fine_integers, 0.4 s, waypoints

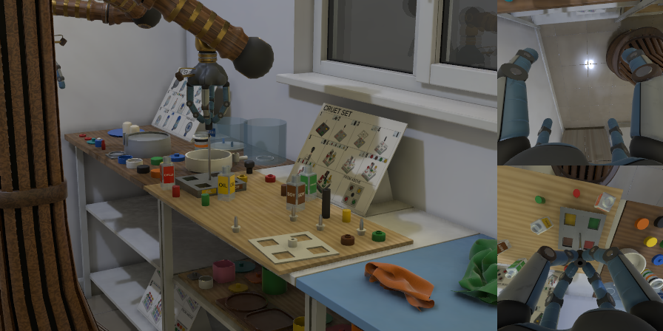R 502 41 244, 0 0 -100, 58 82 0, 19, tips 0 -19 178, 19 0 178, 0 19 178, -19 0 178. L 111 655 309, 0 0 -100, 66 -75 0, 195, tips 0 110 179, 110 0 179, 0 -110 179, -110 0 179. Base. Camera -548 -2062 698, 48 84 -25, 87 -49 0
50155,4114,24437,9529,29913,7,1872,0,-1885,17781,1902,-19,17796,14,1947,17826,-1925,4,17783,11080,65501,30933,-29367,-11042,1,19540,0,10971,17885,10970,3,17886,-3,-10982,17879,-10981,0,17880,0,0,0

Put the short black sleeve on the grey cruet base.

50202,4162,23653,9386,30021,-41,434,0,-1182,17453,702,181,17196,-86,647,17126,-741,-4,17127,11084,65493,30937,-29434,-10874,-7,19540,0,10971,17885,10970,3,17886,-4,-10982,17879,-10981,-1,17880,7,15,1
